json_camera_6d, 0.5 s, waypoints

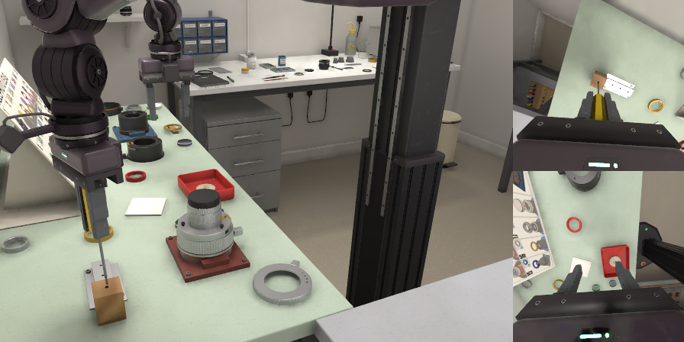R -194 -130 1013, -1 92 40, 92 -15 37, 62. L -220 73 621, 1 93 37, -68 -27 68, 20. Base. Camera 471, 1 -92 -40
{"right": {"position": [-0.194, -0.130, 1.013], "rotation": [-0.400, -0.372, 0.838, 0.916, -0.148, 0.372], "gripper": 0.062}, "left": {"position": [-0.220, 0.073, 0.621], "rotation": [-0.735, 0.258, -0.626, -0.678, -0.268, 0.685], "gripper": 0.020}, "base": [0.000, 0.000, 0.000]}

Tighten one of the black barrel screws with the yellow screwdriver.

{"right": {"position": [-0.193, -0.130, 1.013], "rotation": [-0.400, -0.374, 0.837, 0.916, -0.148, 0.372], "gripper": 0.062}, "left": {"position": [-0.220, 0.060, 0.615], "rotation": [-0.735, 0.260, -0.626, -0.678, -0.269, 0.684], "gripper": 0.000}, "base": [0.000, 0.000, 0.000]}
